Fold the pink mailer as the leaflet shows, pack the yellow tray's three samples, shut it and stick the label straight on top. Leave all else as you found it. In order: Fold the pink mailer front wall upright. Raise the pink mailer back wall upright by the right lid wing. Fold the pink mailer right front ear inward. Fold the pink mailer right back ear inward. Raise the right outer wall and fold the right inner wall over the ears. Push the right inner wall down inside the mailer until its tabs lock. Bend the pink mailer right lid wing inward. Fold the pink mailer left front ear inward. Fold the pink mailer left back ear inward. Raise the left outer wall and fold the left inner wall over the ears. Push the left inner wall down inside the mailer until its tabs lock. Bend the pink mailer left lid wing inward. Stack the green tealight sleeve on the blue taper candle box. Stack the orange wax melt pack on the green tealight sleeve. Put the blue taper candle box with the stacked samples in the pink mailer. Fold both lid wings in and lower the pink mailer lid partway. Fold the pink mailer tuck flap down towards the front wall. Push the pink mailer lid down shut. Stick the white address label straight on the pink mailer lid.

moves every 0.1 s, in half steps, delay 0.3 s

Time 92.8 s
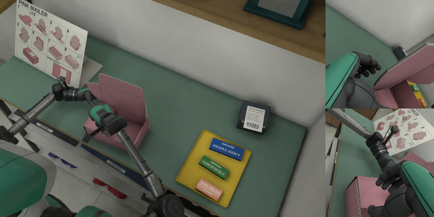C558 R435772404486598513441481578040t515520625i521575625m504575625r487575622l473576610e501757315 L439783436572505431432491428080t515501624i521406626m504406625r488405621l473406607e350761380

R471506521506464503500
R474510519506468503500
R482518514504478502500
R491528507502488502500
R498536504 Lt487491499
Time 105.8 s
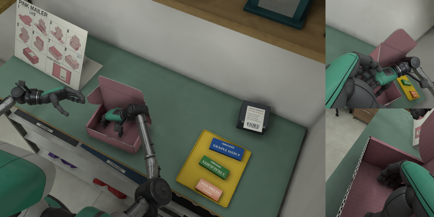C558 R446798411486598484417497555064t515507625i521586625m504587625r488587621l472589609e492753327 L411759417577515438437500423070t515496625i521411626m504411625r488410621l473408608e308754364

hold
hold
Rm498502502
hold
L501504506
L501506508
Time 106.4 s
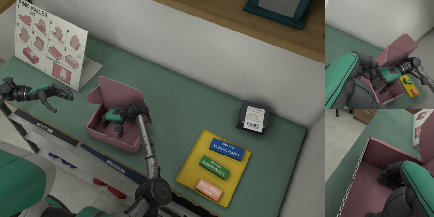C558 R446798411486598484417497555064t515507624i521586625m504587625r488587621l472589609e492753327 L401759421576515437436501423070t515496625i521411626m504411625r488410621l473408608e304752362

L503508512
Rm499503502
Rt499507500
Rt500506500
Rt500505500
Rt501504501
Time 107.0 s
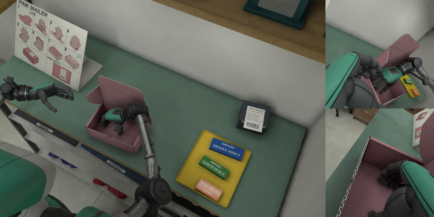C558 R446798411486598484417497555060t512511624i521586625m504586625r488587621l472589609e492753328 L401759422576515437436501423070t515496625i521411626m504411625r488410621l473408608e305753363

Re484520496
R500534496t501503501e472534495
Rt502502501m498504502e463540492
Rt502501500e459538493
Rt503501500e457536493
Rt503500500m498505501e462530494
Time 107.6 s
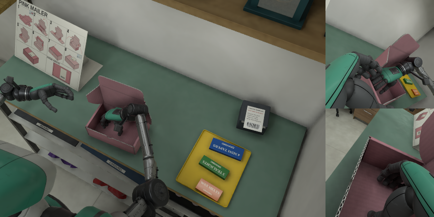C558 R446798411486598484416497555060t512511625i521586625m504585626r488587621l472589609e488757327 L401759422576515437436500423070t515496625i521411626m504411625r488410621l473408608e305753363

Rt504500501
Rt504499501
Rt505498501m498506501
hold
Rt506497500
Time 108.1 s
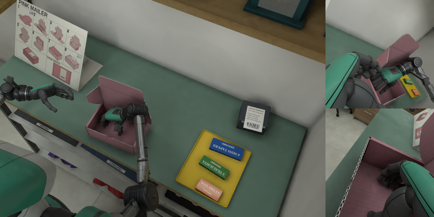C558 R446798411487598485416497554060t512511624i521586625m504585626r488587621l472589609e482762327 L401759422576515437436500423070t515496625i521411626m504411625r488410621l473408608e305753363

R505524494502500498500t503499500i500499500m499501500r500495500l500496500 L493500505t500497500i500503500m500504500r500504500l500504501
R507506495513500489500t503517499i499490500m500495500l500495500 L479496506
R507482491522502484500t504534493i499481498m500489499e528514465 L475494505t500497500
R505456489526502483500t505542487i499477496m500484498 L486494502t500499500i500499500
R502430482524500487500t500486501i500506500m500501500 Lt500495500i500501500m500501500
R499418474517500492500m500506501 Lt500501500i500498500
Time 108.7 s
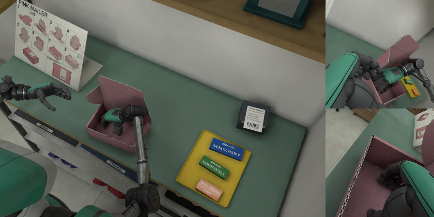C558 R447798411492599491416499554047t515519624i521580625m504584625r488582621l473584609e483763325 L398759423576515437437500423065t515494625i521413626m504414626r488414621l473412609e304752362

R498444480t498470506 Lt500497500i500501500m500501500
R499480492502500498500 Lt500501500m500499500
Lt500498500i500500499m500500499
Lt500493500i500502500m500502500
R500498500500500500500 L500498498t500501500i500501500m500499500
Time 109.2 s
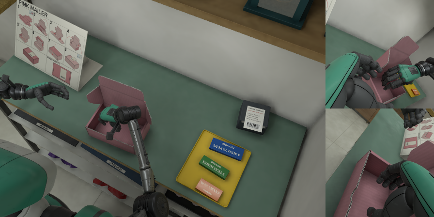C558 R447783407501600506416497554051t515514624i521581625m504581625r488582621l472584609e490763319 L397758423576515437436500423062t515491625i521413626m504415626r488414621l473412609e303751362

R502492498 L500496496m500499500
R505482493502502500500 L500498496
R513464477502508498500 L502500496
R523454460500516500500
R536462448498524502500
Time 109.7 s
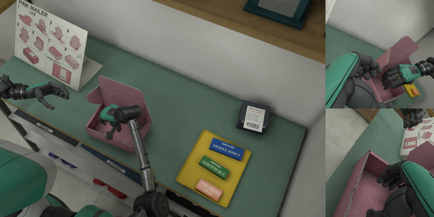C558 R448781407502600507416497554053t515513624i521581625m504581625r488582621l472584609e490763319 L397758423576515437436500423061t515491625i521414626m504415625r488414621l473412609e303751362

R547476441494530503500
R557484440492534503500
R565488443491536505500
R570492448494536503500
R578492453494536503500
